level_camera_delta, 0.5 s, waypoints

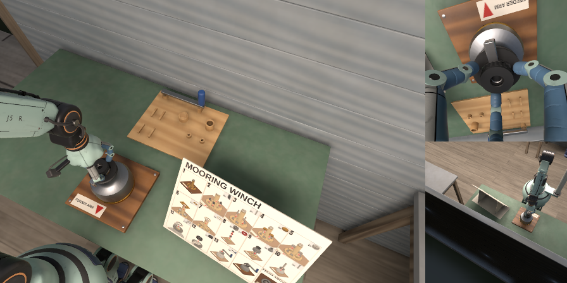R -318 687 314, 0 100 1, -39 -1 92, 55, tips 0 -36 147, 31 18 147, -30 17 147. Base. Camera 867, 3 86 51, 100 -4 0

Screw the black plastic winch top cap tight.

R500500500500374499501t500500500i500500500m501500500 B500500500
